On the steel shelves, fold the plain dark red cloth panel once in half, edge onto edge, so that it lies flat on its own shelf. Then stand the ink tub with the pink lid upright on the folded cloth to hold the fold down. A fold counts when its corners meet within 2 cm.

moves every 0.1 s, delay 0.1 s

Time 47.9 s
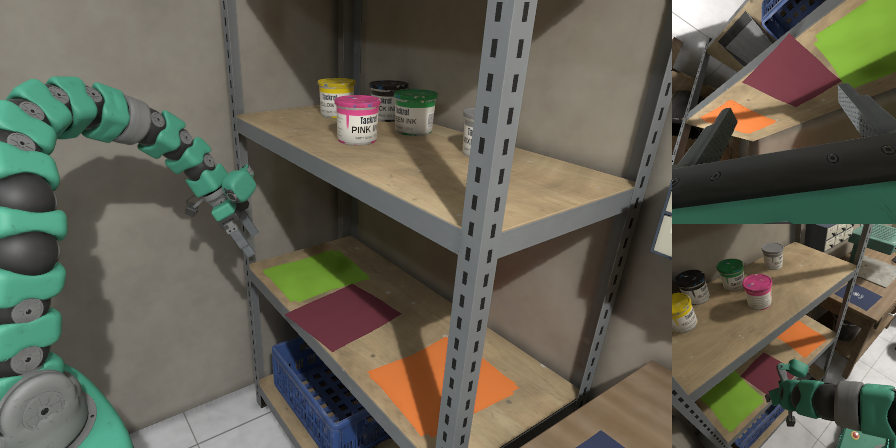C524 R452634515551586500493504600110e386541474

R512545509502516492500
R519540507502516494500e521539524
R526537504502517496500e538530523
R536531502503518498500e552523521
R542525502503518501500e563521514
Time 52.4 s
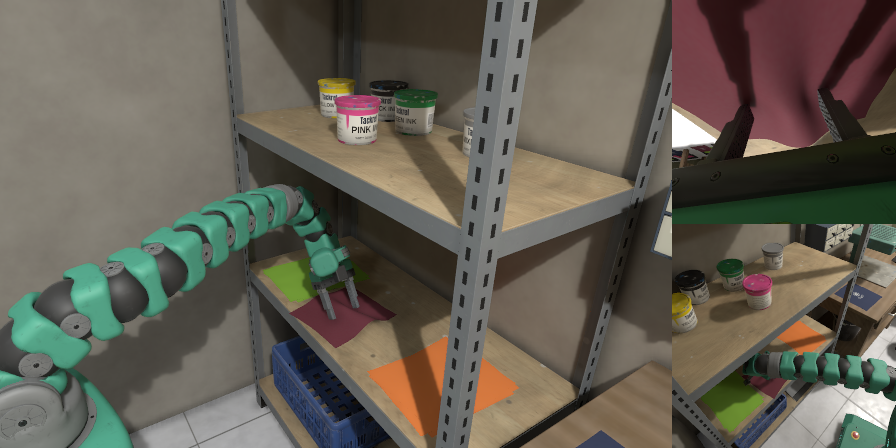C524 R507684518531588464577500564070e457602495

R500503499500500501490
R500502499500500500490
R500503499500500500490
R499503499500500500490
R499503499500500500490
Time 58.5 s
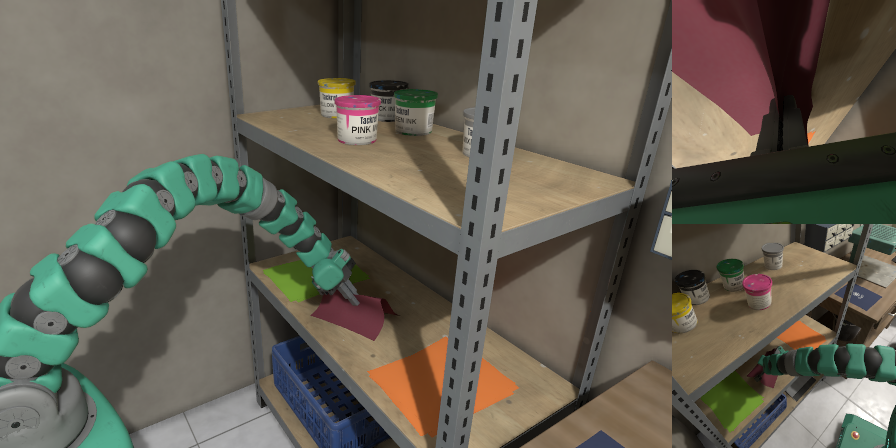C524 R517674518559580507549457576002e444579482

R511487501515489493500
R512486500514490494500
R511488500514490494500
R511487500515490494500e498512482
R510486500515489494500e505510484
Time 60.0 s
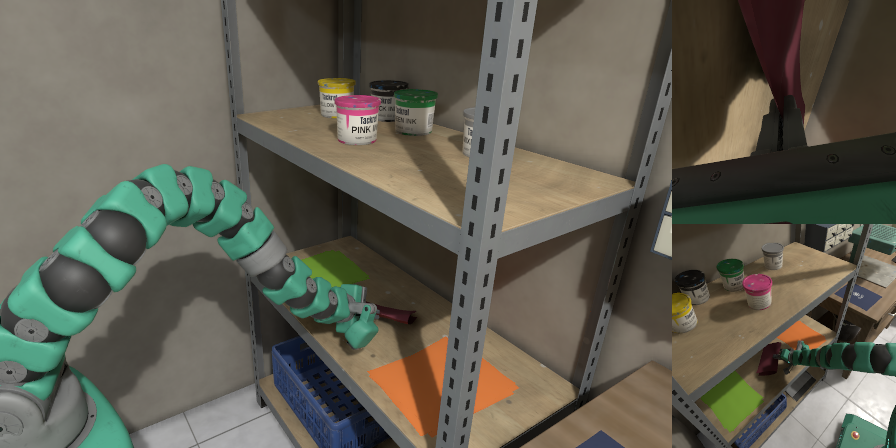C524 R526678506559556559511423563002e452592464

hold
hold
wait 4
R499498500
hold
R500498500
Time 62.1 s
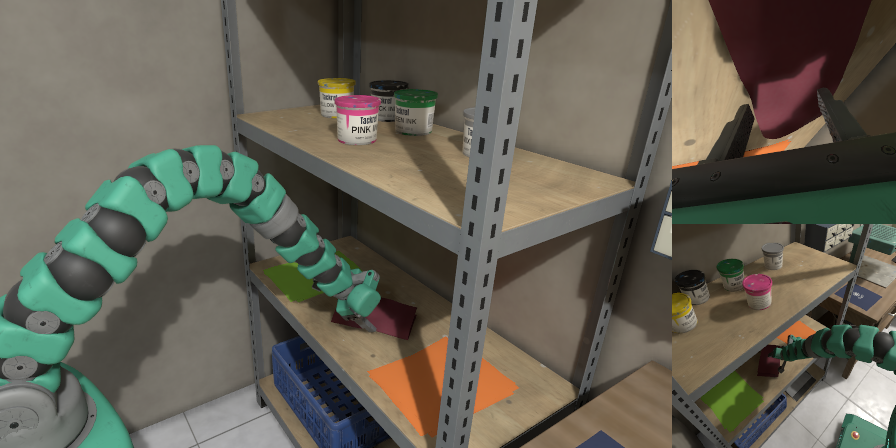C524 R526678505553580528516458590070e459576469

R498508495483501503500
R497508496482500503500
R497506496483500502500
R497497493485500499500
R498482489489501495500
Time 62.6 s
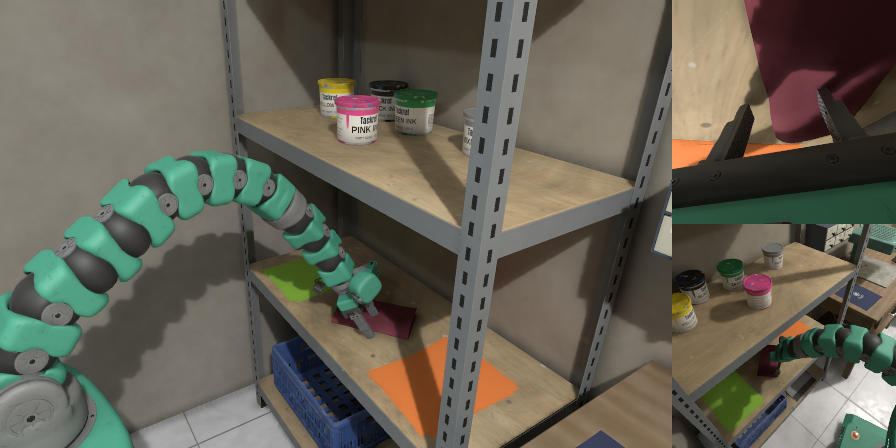C524 R525683502548588500517490598070e462579476

R495471479493501490500
R494466471496500486500
R495473470497500487500
R496483474498501491500
R497493484499501496500
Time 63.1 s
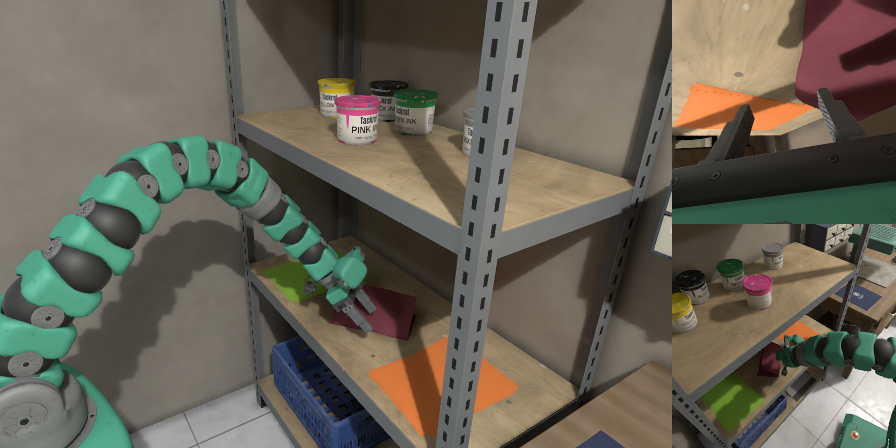C524 R522669489565575489517500598070e445572477

hold
R500499500
hold
R500498500
R502498501500500500462
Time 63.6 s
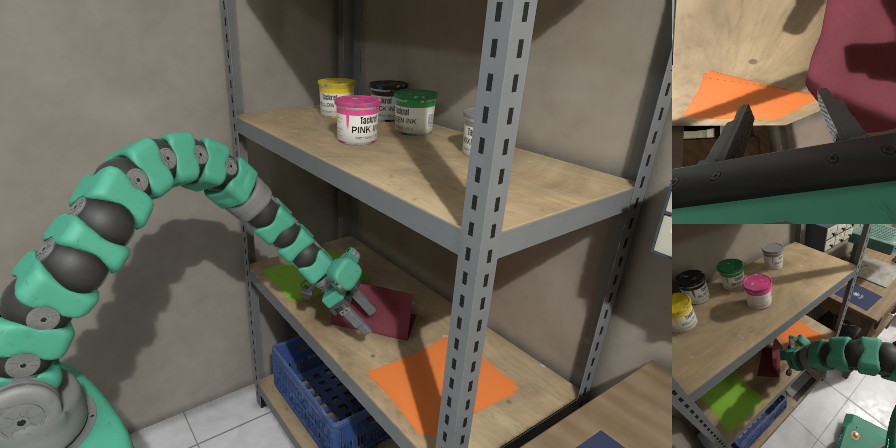C524 R522668486566574488518500598070e444572477

R511497505499502499500
R521497511499504498500
R528501518500504498500
R533506523500504498500
R531511525500502499500
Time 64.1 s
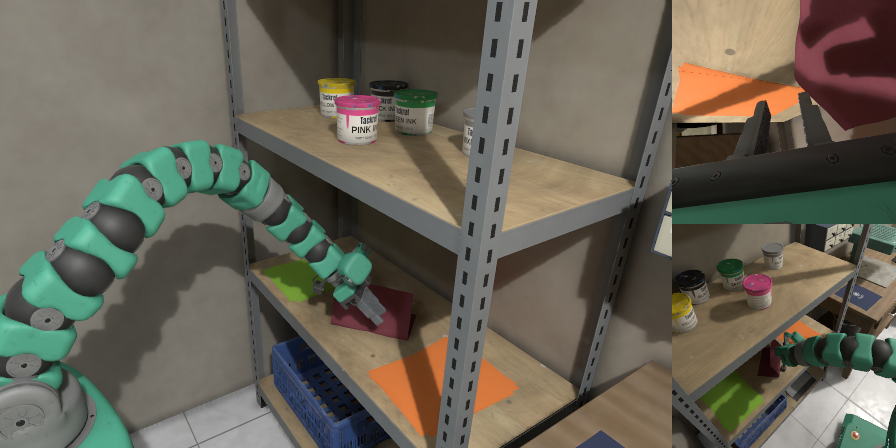C524 R530668491567573485522500597032e451576478

R525518525500500501500
R517522519501500502500
R509526514502500502500e514525508
R504525509502499503500e512521506
R502520507501499503500
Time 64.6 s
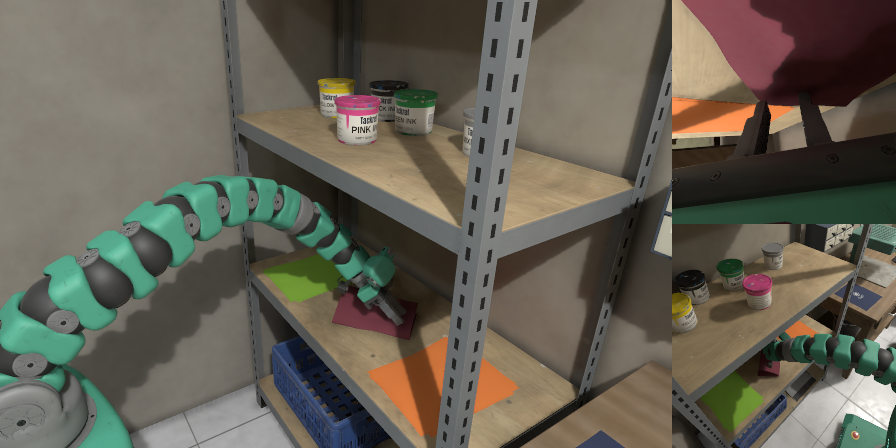C524 R543679502564575483525500597032e465591482

R501511502
hold
hold
hold
hold
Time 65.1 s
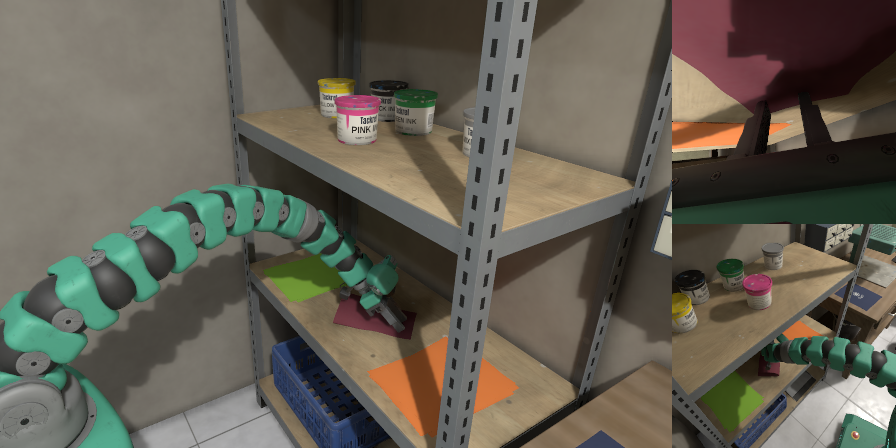C524 R544684504563576484525500597032e467595483

R496489495500500500500
R491476491
R481470488
R470472489500499501500
R459481492500499502500
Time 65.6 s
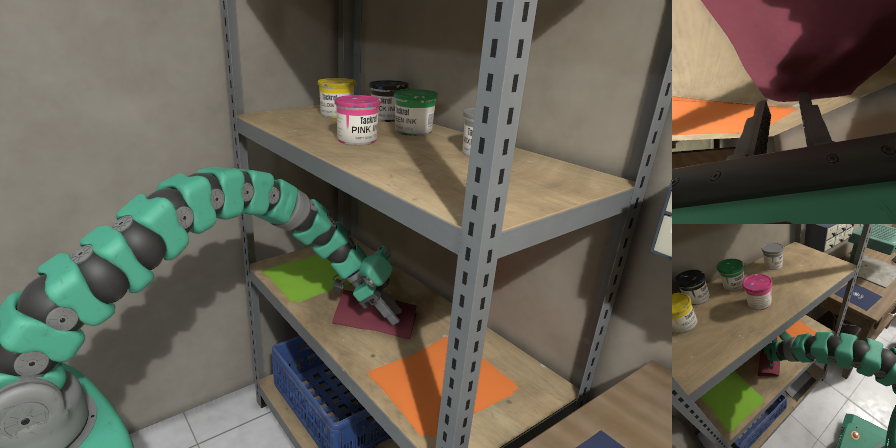C524 R535674500563576485524500597032e460582481

R454489499501499503500
R452496508500499504500
R454498516500498504500
R459503523
R465508524500499503500
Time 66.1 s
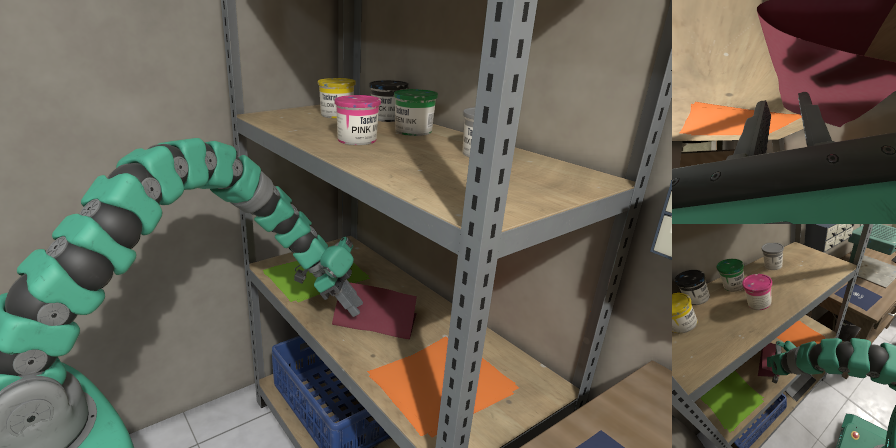C524 R513671504560579488521500598032e445574484

R478518521
R493524516
R500525512
R502520509
R501511504
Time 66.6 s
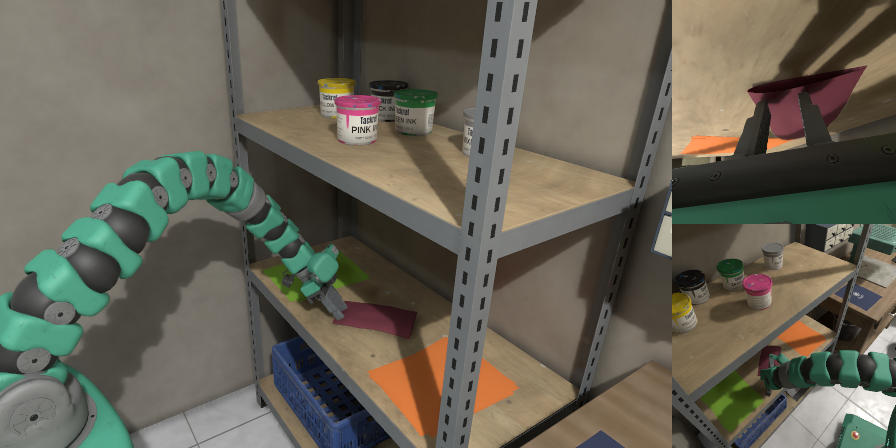C524 R506682514558580487521501598032e440583492

hold
R499501501
hold
hold
R498488496500501501500
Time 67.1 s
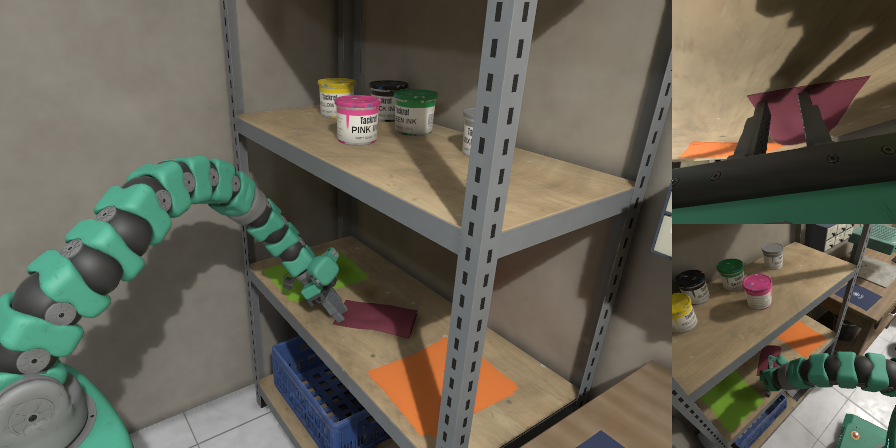C524 R506684515558580488520500598032e441585493

R496475491500502501500
R489468484501500500500
R484468478500498500500
R483473478500497500500
R486483484500497500500
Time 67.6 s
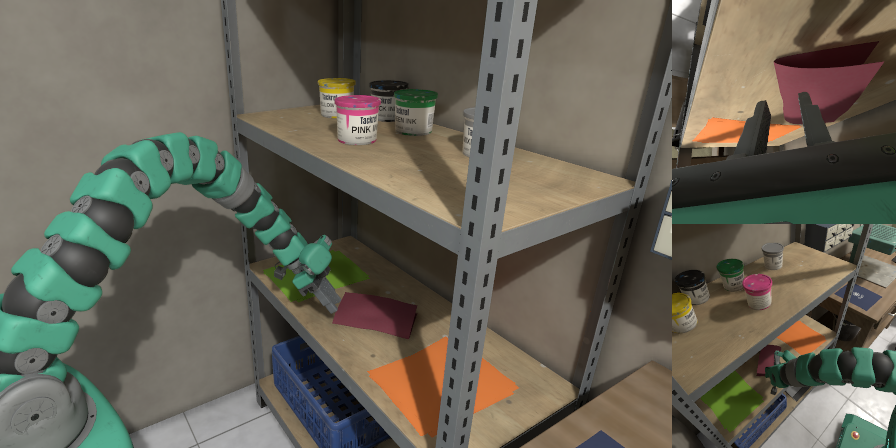C524 R501671507558581489519500598032e435573488

R492491490
hold
hold
hold
hold
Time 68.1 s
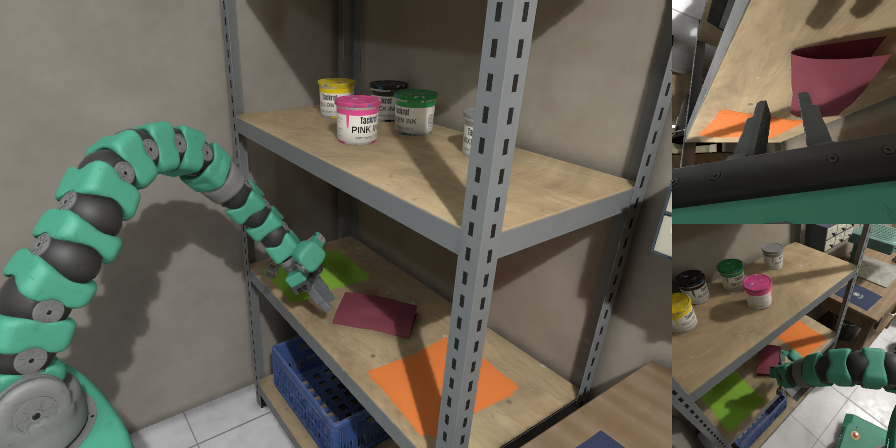C524 R498668503558581490518500598032e430568485

hold
hold
R492486496500499501540
R485473491500497501540
R479464488500496502540e485464480
R477460486500496502540e484460475
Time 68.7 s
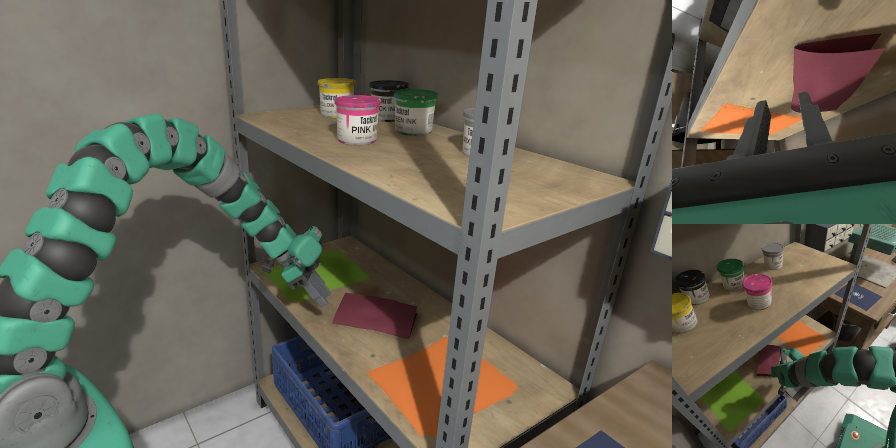C524 R495662502558581491515500599043e427562483

R476456486500495501538
R478454487500494501500
R480454489500494501500
R482452491500493500500
R485451492500491499500
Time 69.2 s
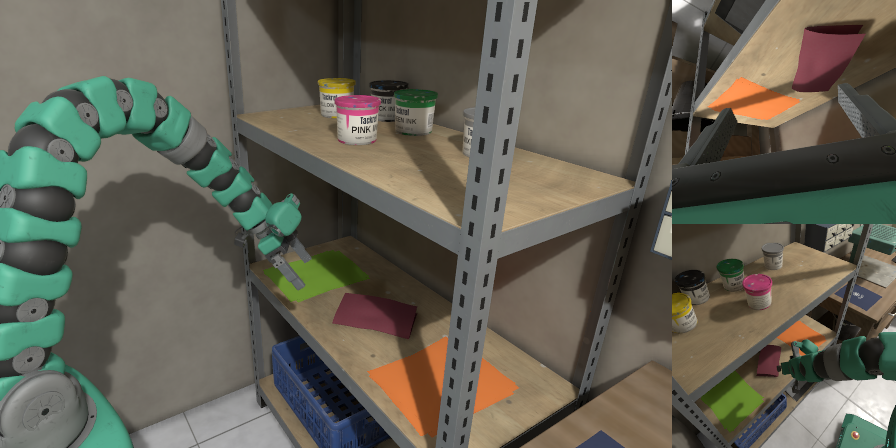C524 R483638495558582498505499600110e416540467

R486450492499490497500
R489449494500490496500
R491449497500489496500e489472463
R494448499500489495500e492474463
R496447501501489495500e492477465
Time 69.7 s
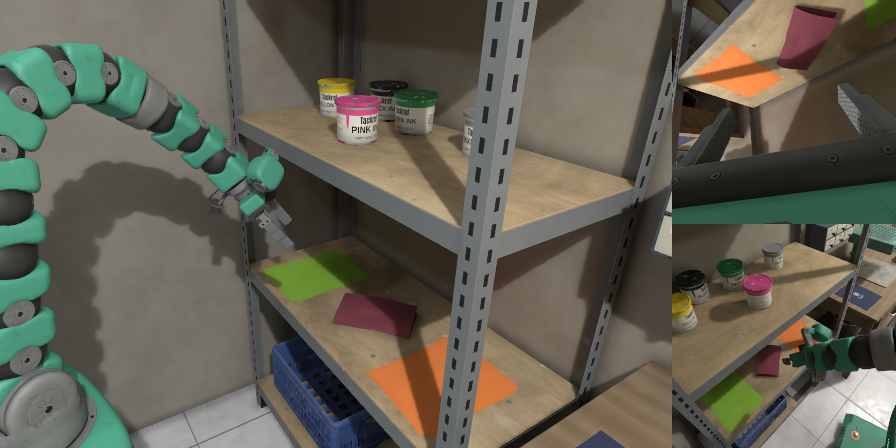C524 R476608492562578511483499599110e405520443

R498447502501489494500e493480467
R500448503501490494500
R502448505502491494500
R505449507502491494500
R508448509502492494500
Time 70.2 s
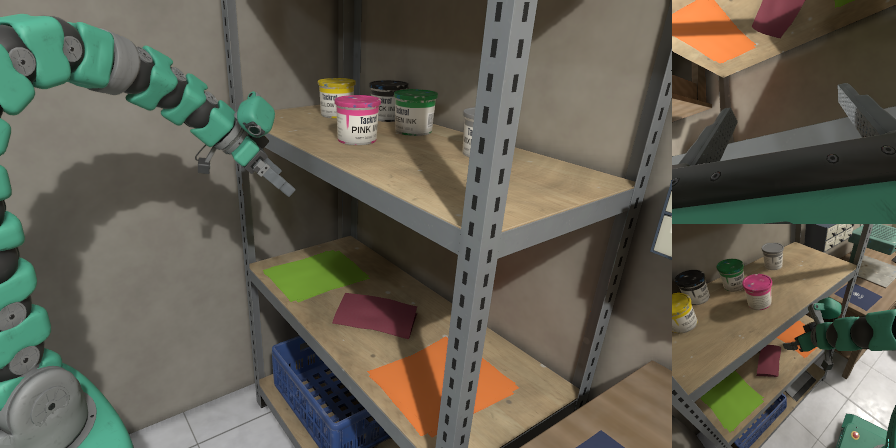C524 R476582493566571524466499594110e404511429

R511448511503493494500
R515451513503494493500
R518451516504494493500
R521455519504494493500
R524457520504495493500
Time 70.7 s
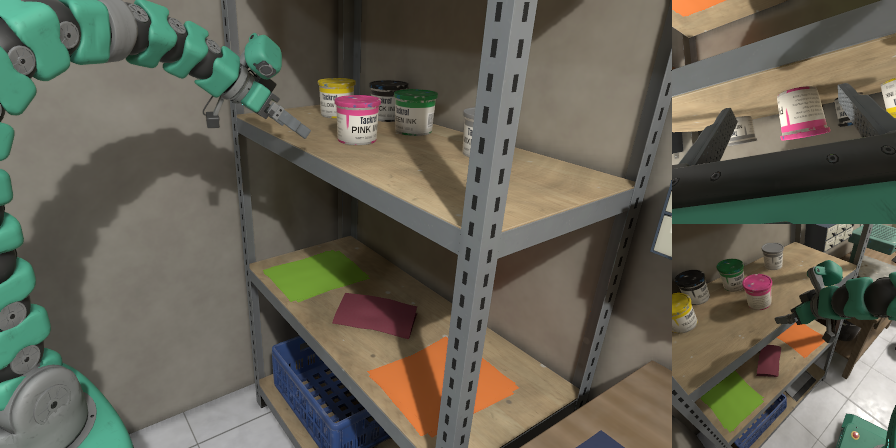C524 R484551501570561538452500588110e409505423

R523468518503496494500
R518478514503497495500
R509488508
R503495502
hold
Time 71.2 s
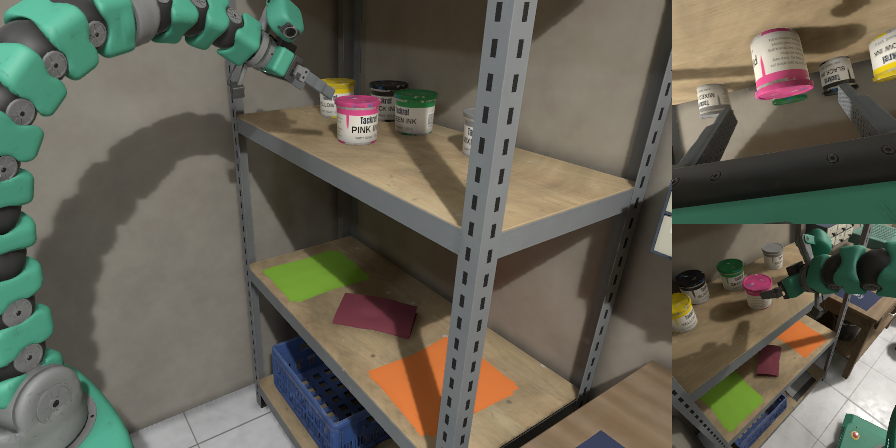C524 R493539507572554544448500585110e415505426

hold
R509506505500501500500e509505506
R520514510
R527521514500501501500
R528521513500502500500
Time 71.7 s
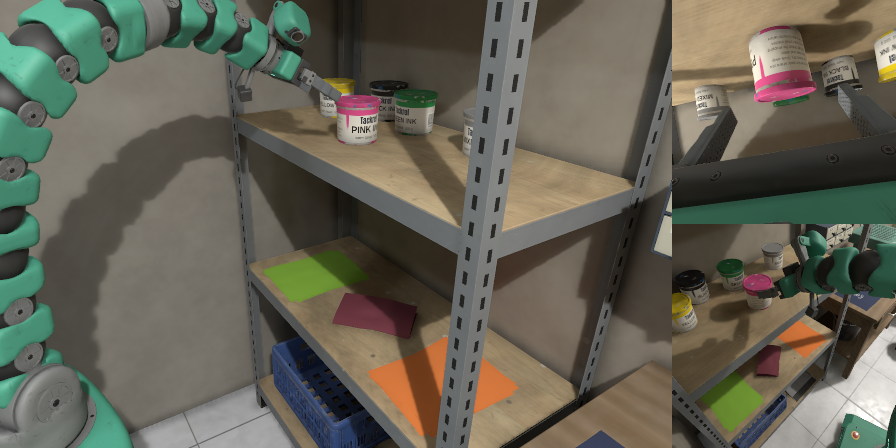C524 R499543510572554543449500586110e421509431

R525519512
R520515510500501500500
R518513509
R517512509
R516511509
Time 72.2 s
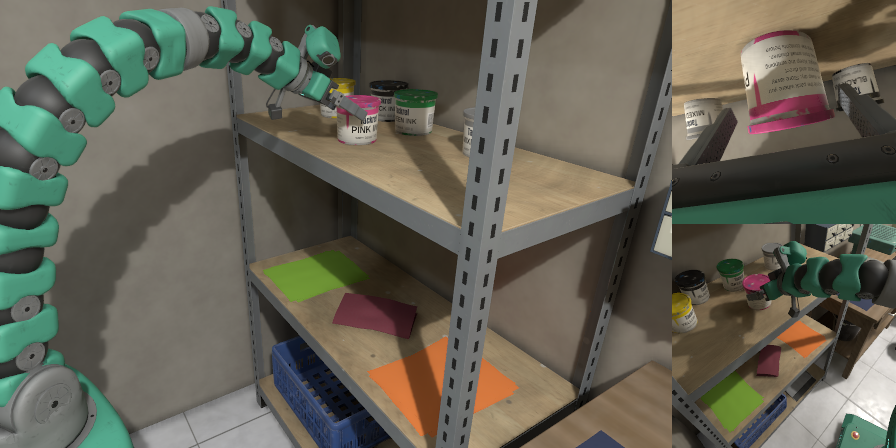C524 R510552516572555542450500587110e428514439

R514511509
R507506505
hold
hold
hold
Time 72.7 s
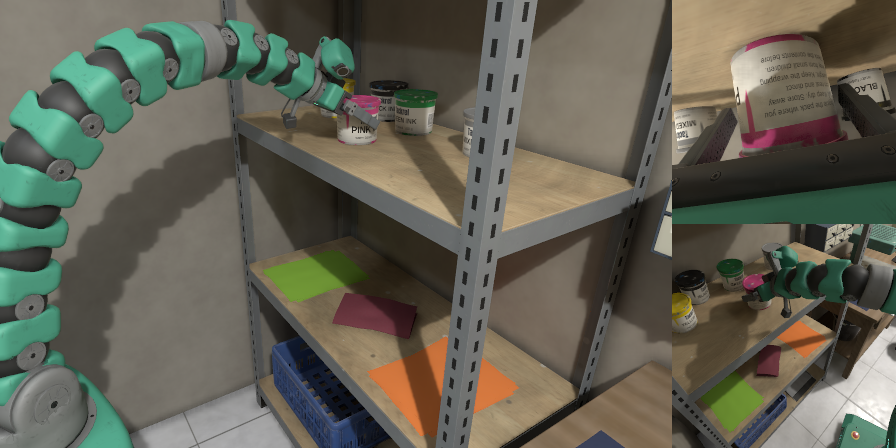C524 R516557520573555542450500587110e432517443

R500499499500500500493
hold
R499498500
R499498500500500500493
hold
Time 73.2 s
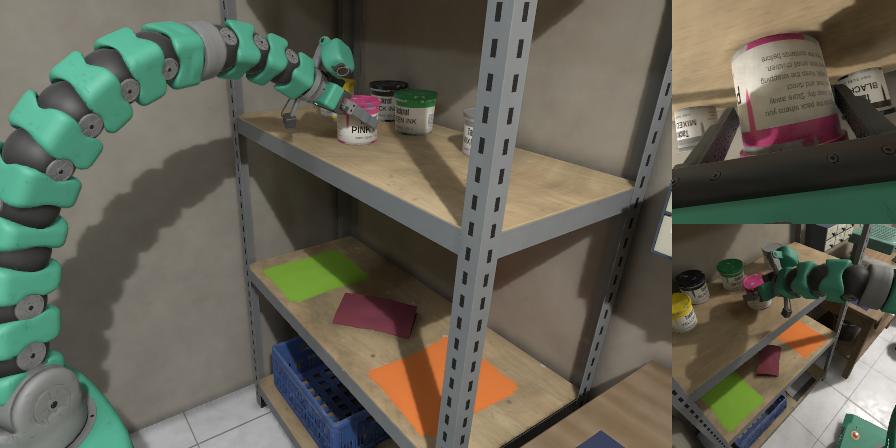C524 R516557520573555542450500587096e432517443

R500499500500500500493
hold
R499498500500500500493
hold
hold
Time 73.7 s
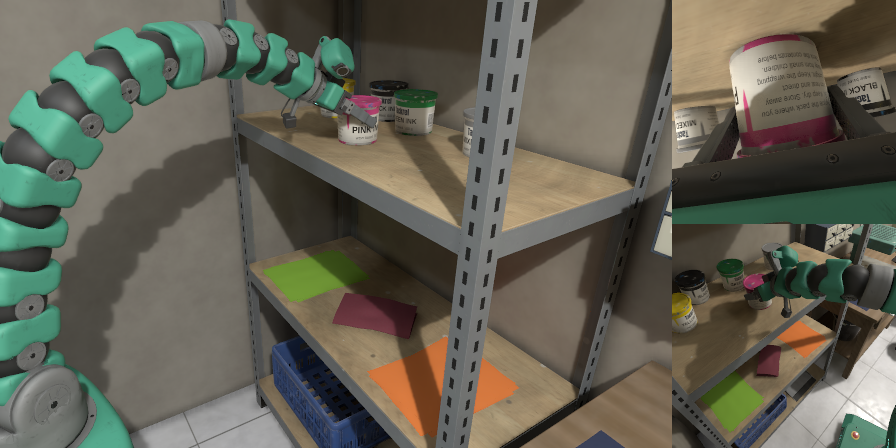C524 R516557520573555542450500587089e432517443

R500499499
R500499499500500500493
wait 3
R493487492500498500500
R483477484500496500500
R469476478500492499500
R458485477500488500500
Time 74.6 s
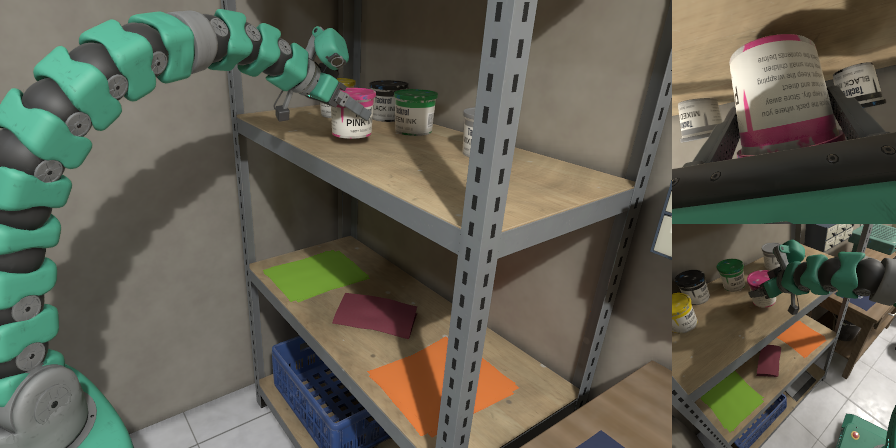C524 R509551514570555546445500583089e428513433

R453489473500488500500e485489445
R452495472500490500500e482492448
R454499471e473492458
R456501469e465492467
R461510469500504501500e458493479
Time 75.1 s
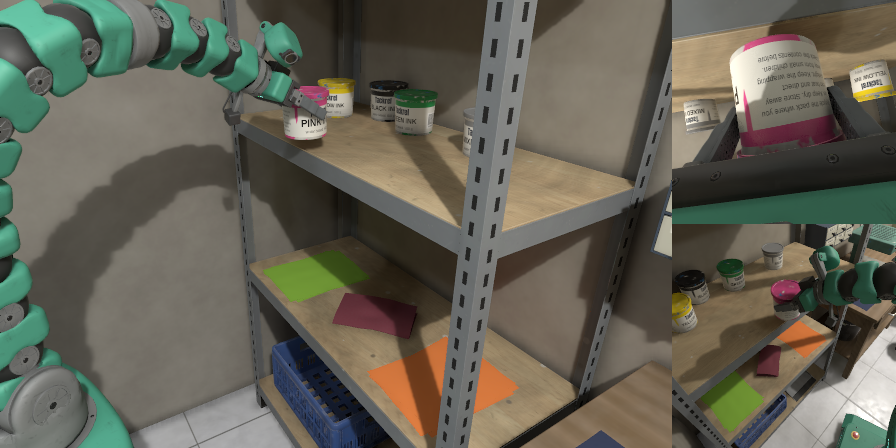C524 R486549500564554555434500575089e418508412

R468524472500508501500e455498492
R478538477499510501500
R487547484499510501500
R495551488499510502500
R500552491499509502500
